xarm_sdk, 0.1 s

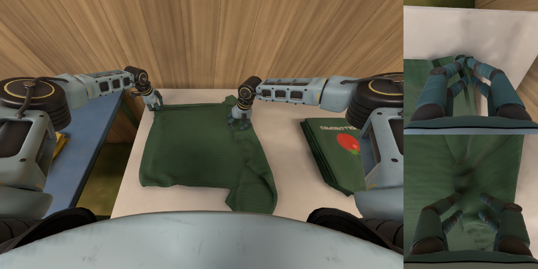R 520 -175 27, 0 0 -100, -1 -100 0, 30, tips 19 -23 131, 19 23 131, -19 23 131, -19 -23 131. L 638 236 31, 21 -9 -97, 98 -1 21, 0, tips 19 0 129, 19 -12 133, -19 -7 132, -19 4 131. Base. Head 0 58. Camera 124 0 574, 53 0 -85, 0 -100 0
right.set_servo_cartesian([520.4, -175.4, 27.4, 179.9, 0.0, -0.8])
right.set_gripper_position(226)
right.move_thumb(18.8, -23.4, 131.0)
right.move_index(18.6, 22.6, 130.8)
right.move_middle(-18.6, 22.8, 130.7)
right.move_ring(-18.6, -22.9, 130.8)
left.set_servo_cartesian([637.7, 236.2, 31.0, 168.0, 5.1, 88.5])
left.set_gripper_position(0)
left.move_thumb(19.2, -0.3, 129.4)
left.move_index(18.6, -12.2, 133.2)
left.move_middle(-18.6, -6.8, 131.9)
left.move_ring(-18.6, 4.5, 130.7)
base.move(0.0, 0.0, 0.0)
head.move(0.1, 58.0)

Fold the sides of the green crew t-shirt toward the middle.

right.set_servo_cartesian([520.6, -175.2, 22.8, 179.9, 0.0, -0.8])
right.set_gripper_position(230)
right.move_thumb(18.8, -23.6, 131.1)
right.move_index(18.6, 22.7, 130.9)
right.move_middle(-18.6, 22.6, 131.0)
right.move_ring(-18.6, -22.9, 131.0)
left.set_servo_cartesian([637.8, 236.4, 31.0, 167.9, 5.1, 88.5])
left.move_thumb(18.5, -26.9, 110.0)
left.move_index(18.6, 35.1, 95.1)
left.move_middle(-18.6, 35.8, 95.6)
left.move_ring(-18.6, -35.4, 95.6)
head.move(0.0, 57.9)
